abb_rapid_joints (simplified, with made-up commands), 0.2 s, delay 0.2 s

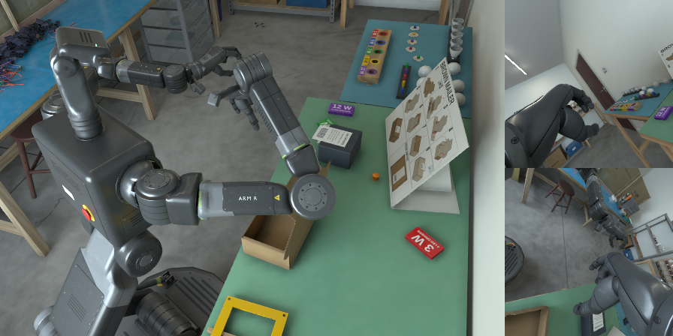R joints 89 52 -45 122 104 -90 -6, 364 -155 1116, 16 -8 -98, 25 97 -4, 55, tips 15 -1 125, 15 94 126, 6 44 75, -10 40 66, -21 40 59. L joints 82 49 -85 118 -7 -58 89, 595 129 1053, 77 -14 -62, -61 11 -79, 30, tips 15 -24 125, 23 -69 125, 6 -69 125, -10 -40 66, -21 -39 59. Torso joints 260. Base. Camera -233 -841 1825, 47 54 -70, 69 -72 -9
T_ROB_R: MoveAbsJ [89.0,52.3,-45.4,122.1,103.6,-90.3,-6.4], v10, fine, tool0;
T_ROB_R: g_MoveTo 54.6;
T_ROB_R: Set_thumb [15.1,-0.6,125.0];
T_ROB_R: Set_index [15.3,94.0,126.0];
T_ROB_R: Set_middle [6.1,43.9,74.6];
T_ROB_R: Set_ring [-10.0,40.3,66.1];
T_ROB_R: Set_little [-21.1,39.6,59.2];
T_ROB_L: MoveAbsJ [82.4,49.2,-85.1,118.3,-7.2,-58.3,89.2], v10, fine, tool0;
T_ROB_L: g_MoveTo 30.4;
T_ROB_L: Set_thumb [14.8,-23.8,124.8];
T_ROB_L: Set_index [23.4,-69.2,125.3];
T_ROB_L: Set_middle [6.3,-69.3,125.1];
T_ROB_L: Set_ring [-9.6,-40.0,65.6];
T_ROB_L: Set_little [-21.2,-39.0,59.3];
Set_torso [259.9];
Set_base [0.0,0.0,0.0];

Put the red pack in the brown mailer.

T_ROB_R: MoveAbsJ [86.9,64.3,-43.8,120.8,97.4,-91.7,-5.0], v300, fine, tool0;
T_ROB_R: g_MoveTo 50.3;
T_ROB_R: Set_thumb [15.1,-0.7,125.0];
T_ROB_R: Set_index [14.4,93.2,125.6];
T_ROB_R: Set_middle [6.1,43.9,74.9];
T_ROB_R: Set_ring [-10.0,40.8,65.9];
T_ROB_R: Set_little [-21.0,38.6,59.2];
T_ROB_L: MoveAbsJ [82.4,49.1,-85.1,118.2,-7.1,-58.3,89.2], v10, fine, tool0;
T_ROB_L: g_MoveTo 30.7;
T_ROB_L: Set_thumb [15.0,-23.8,124.8];
T_ROB_L: Set_index [23.4,-69.5,125.2];
T_ROB_L: Set_middle [6.3,-69.2,125.1];
T_ROB_L: Set_ring [-9.6,-40.1,65.7];
T_ROB_L: Set_little [-21.0,-39.1,59.3];
Set_base [0.1,0.0,0.0];
